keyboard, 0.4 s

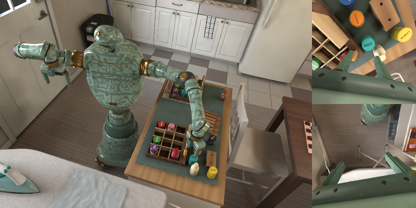R -497 812 956, 0 100 0, 99 0 -11, 110. L 264 1010 671, 0 100 -2, 43 -2 -90, 58. Base. Camera 1149, 5 70 71, 100 -6 0

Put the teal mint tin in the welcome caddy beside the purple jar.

L> d13 f31 s4 q14
